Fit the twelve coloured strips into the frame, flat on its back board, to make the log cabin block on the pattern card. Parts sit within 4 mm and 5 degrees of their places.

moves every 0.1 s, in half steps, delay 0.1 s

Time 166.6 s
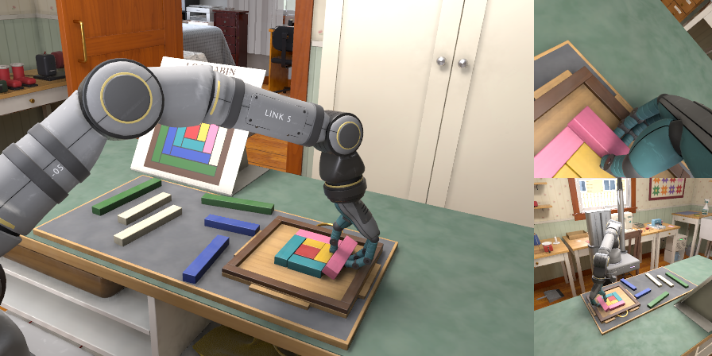C523 R536602420468593521584538460020t513523605i518555606m504555605e460533391

hold
hold
Rt501504499i500497499m500498499
Rt500501500i500499500m500499500
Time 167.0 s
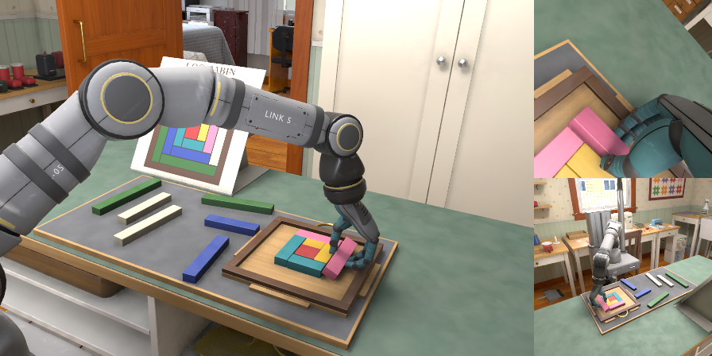C523 R536602420468593521584538460020t513523605i518555606m504555605e460533391

Rt500499500i500501500m500501500
Rt500499500i500502500m500502500
Rt500498500i500503500m500503500
R507498504t500497500i500503500m500504500
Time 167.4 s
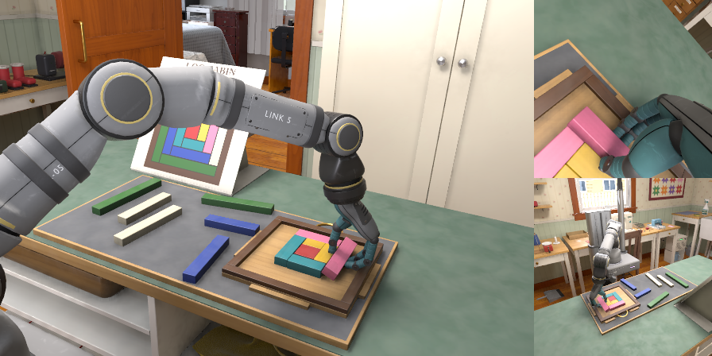C523 R536602420468593521584538460023t514521605i518556606m504556605e460533391

R507484504499496499500t500492500i500509500m500511500
R503466505497490497500t499491500i500510500m500515500
R483456519494472489500i500508500m500514500
R458454535490450481500m500504500
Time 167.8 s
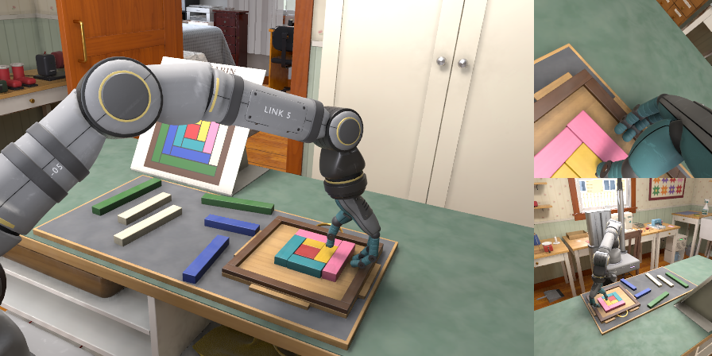C523 R536599420469593519585536462040t513514605i518565606m504567605e460533391

R434468551490432475500t500499500m500499500
R421480559491424471500m500497500
R413494562494420473500
R412498563497420473500
